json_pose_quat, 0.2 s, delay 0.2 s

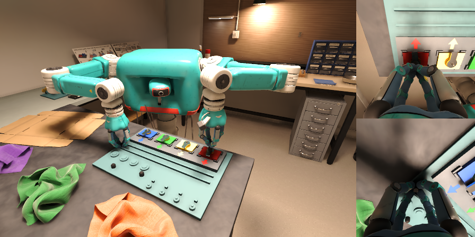R 448 -37 824, 0 0 -100, 29 96 0, 10, tips 0 -11 123, 12 0 123, 0 12 123, -12 0 123. L 447 299 874, 1 0 -100, 47 -88 1, 0, tips 0 6 123, 8 0 124, 0 -6 124, -8 0 123. Base. Camera 954 319 1221, -86 -22 -46, -23 97 -3
{"right": {"position": [0.448, -0.037, 0.824], "rotation": [0.001, -0.147, -0.989, 0.000], "gripper": 0.010, "thumb": [0.000, -0.011, 0.123], "index": [0.012, 0.000, 0.123], "middle": [0.000, 0.012, 0.123], "ring": [-0.012, 0.000, 0.123]}, "left": {"position": [0.447, 0.299, 0.874], "rotation": [0.003, 0.970, 0.245, 0.003], "gripper": 0.000, "thumb": [0.000, 0.006, 0.123], "index": [0.008, 0.000, 0.124], "middle": [0.000, -0.006, 0.124], "ring": [-0.008, 0.000, 0.123]}, "base": [0.000, 0.000, 0.000]}

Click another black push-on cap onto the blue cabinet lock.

{"right": {"position": [0.448, -0.037, 0.830], "gripper": 0.000, "thumb": [0.000, -0.002, 0.119], "index": [-0.003, 0.000, 0.115], "middle": [0.000, -0.002, 0.116], "ring": [0.002, 0.000, 0.115]}, "left": {"thumb": [0.000, 0.002, 0.121], "index": [0.001, 0.000, 0.120], "middle": [0.000, 0.000, 0.120], "ring": [-0.001, 0.000, 0.121]}}
